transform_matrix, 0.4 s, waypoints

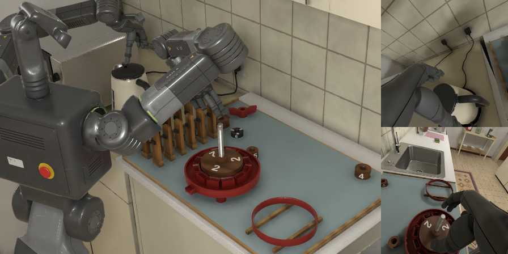R 351 -317 258, 27 -27 -92, -68 -73 2, 68, tips 15 5 124, 24 88 126, 6 88 126, -10 40 66, -21 39 60. L 531 49 288, 0 0 -100, -100 0 0, 96, tips 15 12 123, 21 -106 124, 4 -106 125, -13 -107 122, -28 -104 102. Base. Camera -1056 -1019 1186, 74 41 -53, 45 -89 -7
right matrix: 0.682 -0.679 0.272 0.351 -0.622 -0.734 -0.274 -0.317 0.385 0.018 -0.923 0.258; gripper: 0.068; thumb: 0.015 0.005 0.124; index: 0.024 0.088 0.126; middle: 0.006 0.088 0.126; ring: -0.010 0.040 0.066; little: -0.021 0.039 0.060
left matrix: 0.000 -1.000 -0.003 0.531 -1.000 0.000 0.001 0.049 -0.001 0.003 -1.000 0.288; gripper: 0.096; thumb: 0.015 0.012 0.123; index: 0.021 -0.106 0.124; middle: 0.004 -0.106 0.125; ring: -0.013 -0.107 0.122; little: -0.028 -0.104 0.102
base: 0.000 0.000 0.000

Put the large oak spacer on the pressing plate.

right matrix: 0.456 -0.873 0.173 0.373 -0.801 -0.487 -0.347 -0.296 0.387 0.020 -0.922 0.261; index: 0.024 0.088 0.125; middle: 0.006 0.089 0.126
left matrix: 0.000 -1.000 -0.002 0.531 -1.000 0.000 0.002 0.049 -0.002 0.002 -1.000 0.288
